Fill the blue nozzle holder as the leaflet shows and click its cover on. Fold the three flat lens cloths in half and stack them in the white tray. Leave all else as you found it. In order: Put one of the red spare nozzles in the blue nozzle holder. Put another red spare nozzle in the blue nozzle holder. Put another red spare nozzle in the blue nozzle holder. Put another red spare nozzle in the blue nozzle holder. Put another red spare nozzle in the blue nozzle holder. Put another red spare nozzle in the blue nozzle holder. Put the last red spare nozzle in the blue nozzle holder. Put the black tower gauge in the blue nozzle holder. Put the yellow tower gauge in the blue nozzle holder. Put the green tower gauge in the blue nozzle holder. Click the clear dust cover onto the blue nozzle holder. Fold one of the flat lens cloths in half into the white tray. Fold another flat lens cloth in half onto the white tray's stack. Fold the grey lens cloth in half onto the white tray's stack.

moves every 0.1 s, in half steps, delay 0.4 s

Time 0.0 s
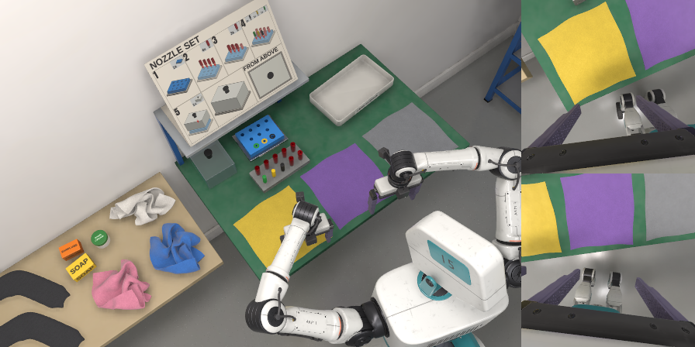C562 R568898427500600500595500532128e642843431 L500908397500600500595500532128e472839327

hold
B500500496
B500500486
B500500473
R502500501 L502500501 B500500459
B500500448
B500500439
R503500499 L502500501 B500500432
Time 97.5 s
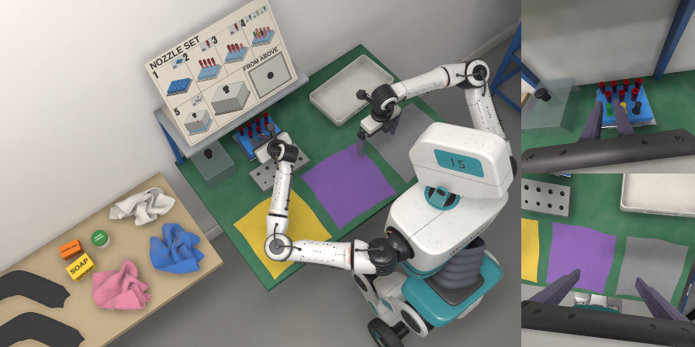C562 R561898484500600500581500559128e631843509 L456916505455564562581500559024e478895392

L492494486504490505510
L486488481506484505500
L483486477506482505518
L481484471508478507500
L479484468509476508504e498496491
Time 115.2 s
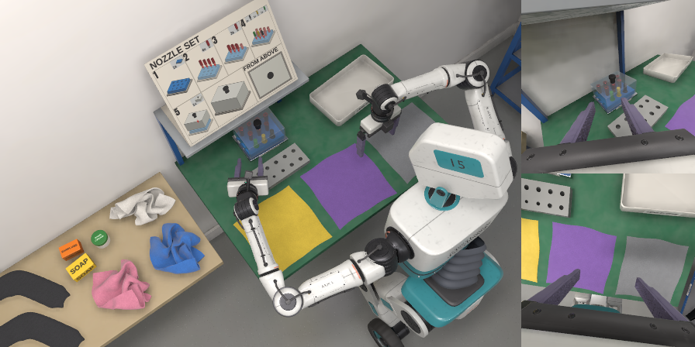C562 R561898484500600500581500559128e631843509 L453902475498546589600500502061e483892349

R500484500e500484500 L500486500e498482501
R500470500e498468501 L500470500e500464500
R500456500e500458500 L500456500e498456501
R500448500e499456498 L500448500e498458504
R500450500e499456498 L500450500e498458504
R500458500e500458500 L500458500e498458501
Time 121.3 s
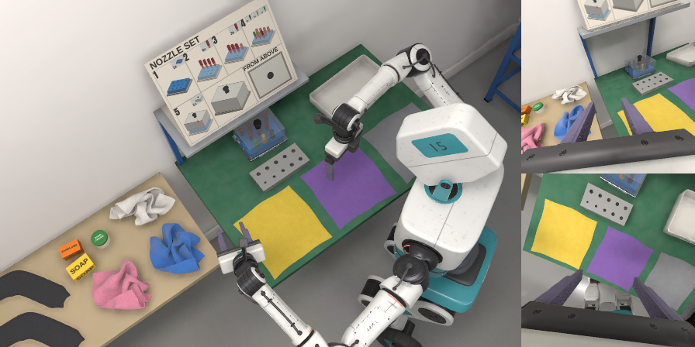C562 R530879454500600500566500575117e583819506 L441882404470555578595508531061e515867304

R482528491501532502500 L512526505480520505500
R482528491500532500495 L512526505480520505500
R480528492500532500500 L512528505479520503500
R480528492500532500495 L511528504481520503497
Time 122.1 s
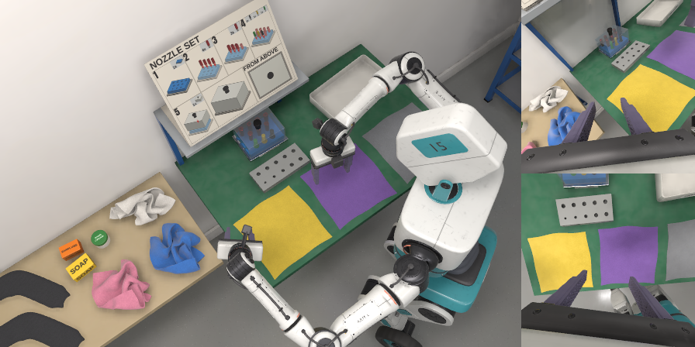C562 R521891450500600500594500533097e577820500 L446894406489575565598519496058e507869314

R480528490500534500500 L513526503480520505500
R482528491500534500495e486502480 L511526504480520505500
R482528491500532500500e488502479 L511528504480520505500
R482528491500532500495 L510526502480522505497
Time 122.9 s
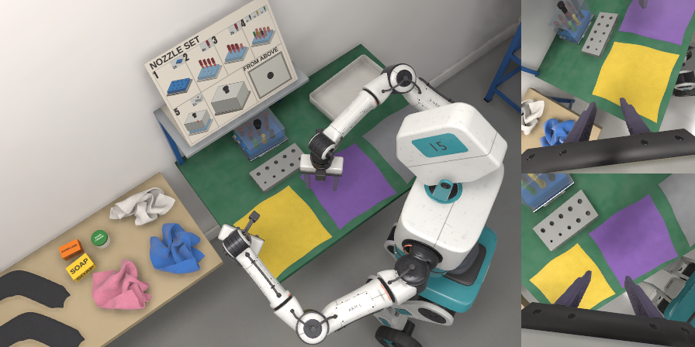C562 R513904446501600500599500483077e571823493 L451906408500590543590519460055e500868326

R480528492500534500500 L508526503480520505500e488488530
R480528490500534500495 L508524503480522505500e489494532
R482528491501532502500 L510524502480522505500e491500531
R482528491501532502495 L508526503480520505500e494502528
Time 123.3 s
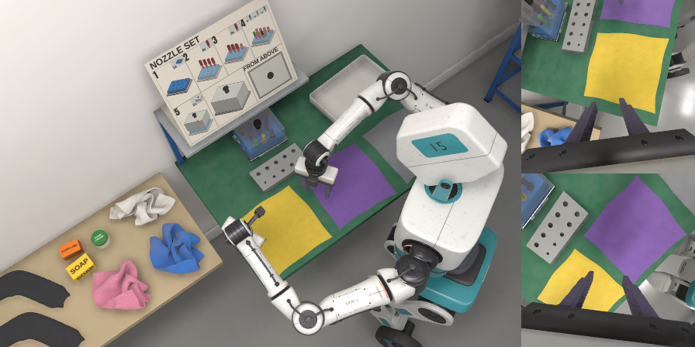C562 R509911444500600500590500456062e566826488 L454913408503596528580514442052e497868334

R480528492500532500500 L508526503482520504500e494500525
R482532491500532500500 L508528503482520504500
R486540494501526502500 L505536502486514503500
R491544495499516503500 L503544501492508502500
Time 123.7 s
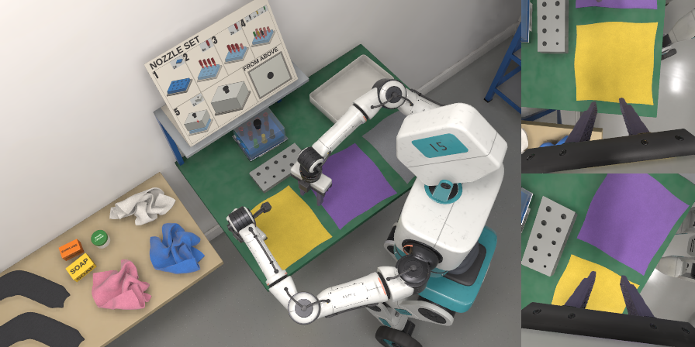C562 R505916443500600500578500437057e564829484 L455918409502599514570508429052e495867339

R495546498e488536508 L502544499
R497538499500502500497e489536510 L503536501
R500522500500502500497e495516504 L500518500
hold
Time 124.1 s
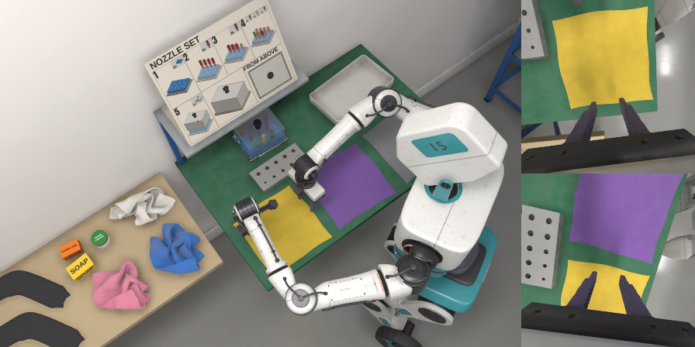C562 R501925441500600500560500420052e560834480 L457925409500600500559500419052e494869345

R500500500500498500497 L500500500
hold
R500500500500500500500
hold
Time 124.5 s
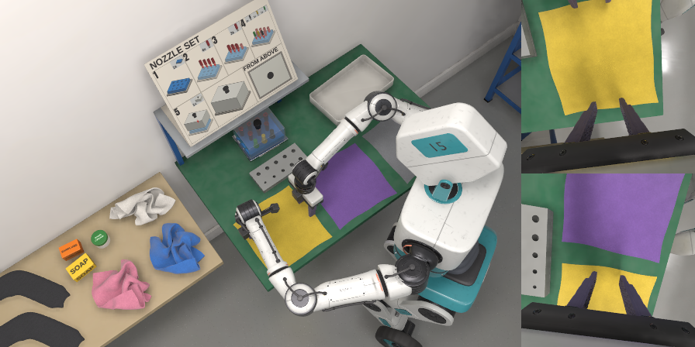C562 R501932441500600500558500419049e559838481 L457931409500600500559500419052e494871344

hold
hold
hold
hold
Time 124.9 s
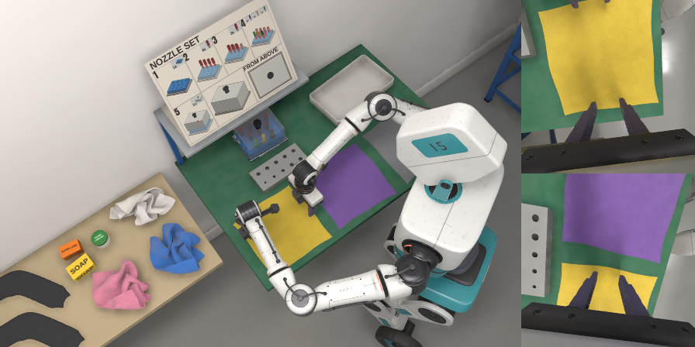C562 R500932440500600500559500419049e558838481 L457932409500600500559500419052e494871344

L499500498
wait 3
R497508495 L497508495
R497516488 L495516489
R497522490 L496520491
R498522496e494520501 L498520496
R500520500e495522507 L500520500
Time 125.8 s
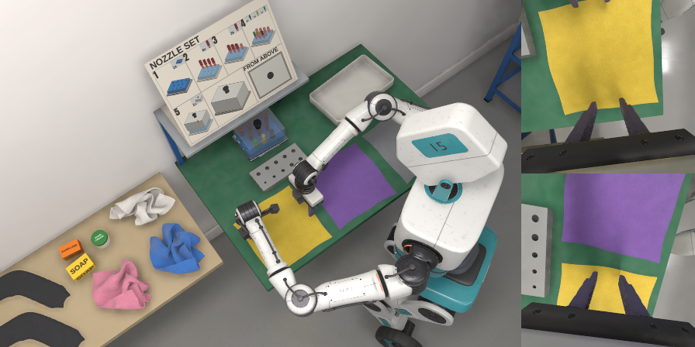C562 R500932440500600500558500419049e558839481 L457932409500600500559500419052e494871344

R500516500e495520509 L500518500
R500512500 L500514500
R500510500 L500510500
R500506500
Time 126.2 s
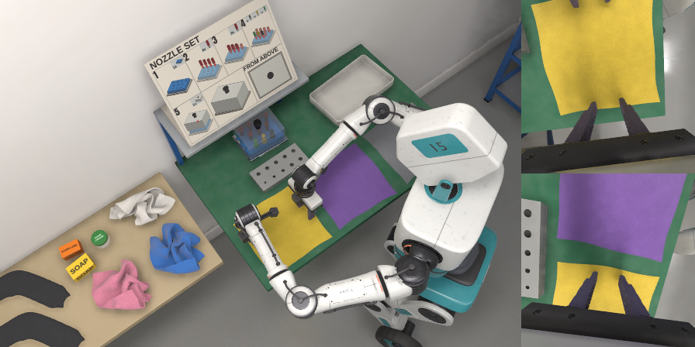C562 R500936439500600500559500419049e557842480 L456935407500600500559500419052e495872343

L500502500500500500497
L500502500500500500496
L500502500500500500508
hold
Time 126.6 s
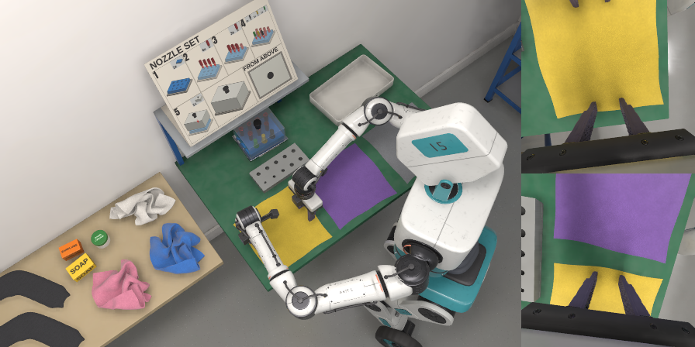C562 R500939439500600500558500419049e556845481 L456939407500600500559500419052e495874343

hold
hold
hold
hold
R500504500
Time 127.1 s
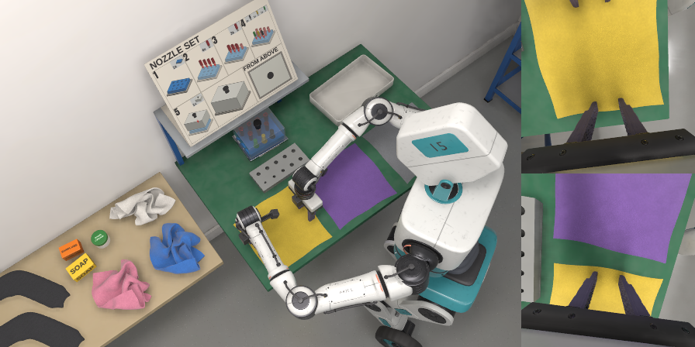C562 R500939439500600500558500419049e556845481 L456939407500600500559500419049e495874343

R500506500500500500495 L500504500500500500494
L500506500
R500506500500500500495
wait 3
R500506500500500500493 L500506500500500500493
hold
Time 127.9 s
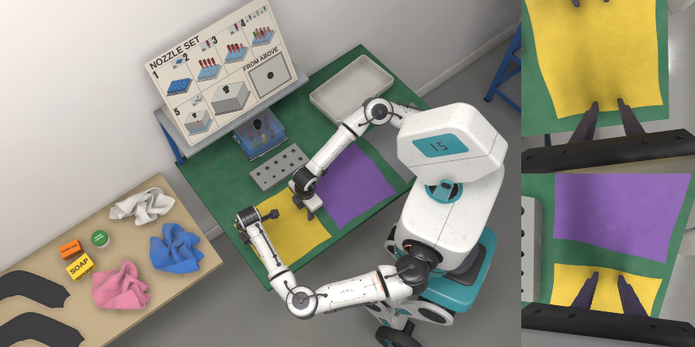C562 R500939439500600500558500419045e556845481 L456939407500600500559500419044e495874343

hold
R498506501500500500493 L500506500499500498494
hold
hold
R498506501500500500494 L500506500500500500493
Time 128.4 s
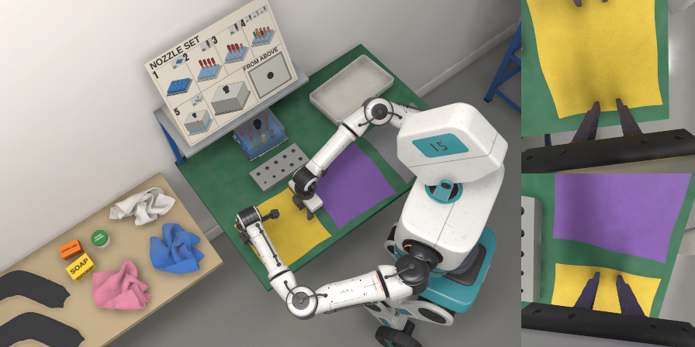C562 R500939439500600500559500419038e556845481 L456939407499600500559500419038e495874343

hold
hold
R498506501500500500493 L499506498500500500494
hold
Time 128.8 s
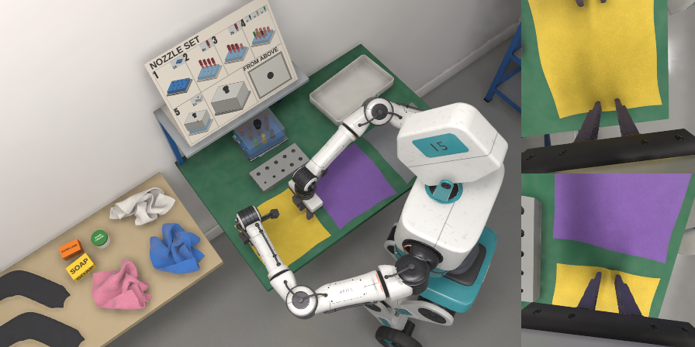C562 R500939439500600500559500419026e556845481 L456939408500600500559500419025e495874343

hold
R500506500500500500493 L499506498499500498493
hold
hold
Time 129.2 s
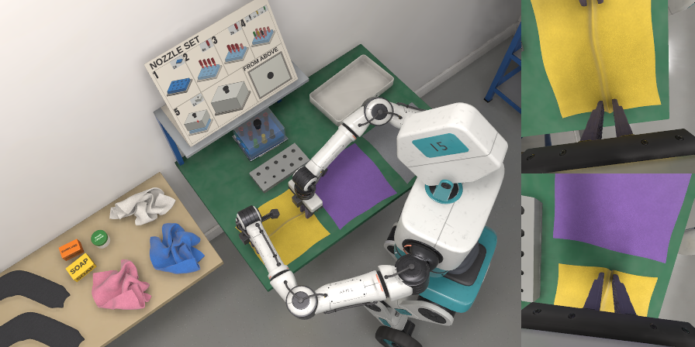C562 R500939439500600500558500419020e556845481 L456939408499600500559500419020e495874343

hold
R500506500500500500495 L500506500500500500495
hold
hold
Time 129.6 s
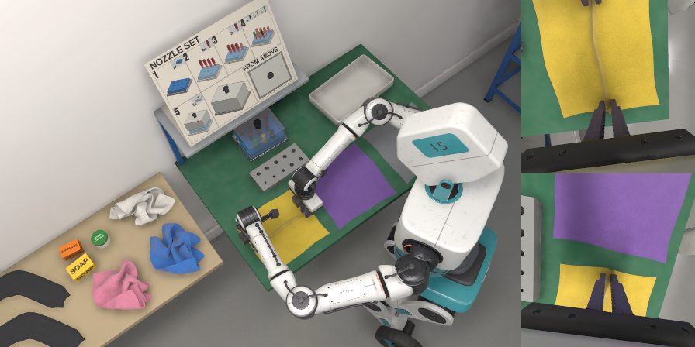C562 R500939439500600500558500419013e556845481 L456939407500600500559500419013e495874343

hold
R499506503500500500495 L499504498500500500495
hold
hold
hold
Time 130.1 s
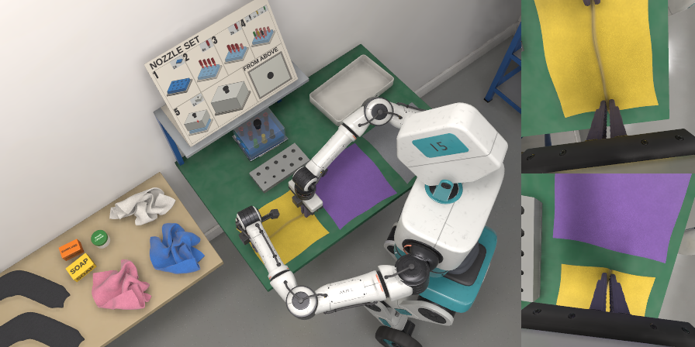C562 R500939439500600500559500419007e556845481 L456939407500600500559500419007e495874343

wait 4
R499500503 L500498500
R499492503 L500492500
R498482501 L498480501
R500472500 L500472500
R501468502 L500468500
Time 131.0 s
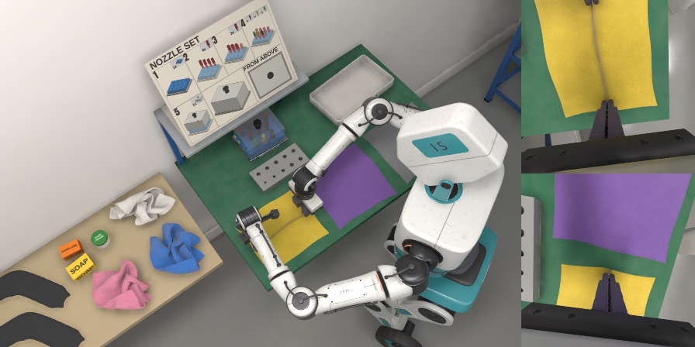C562 R500939439500600500559500419003e556845481 L456939407500600500559500419003e495874343

R501468502 L500468500
R500466500 L500466500
R500466500 L500466500
R500468500 L500466500
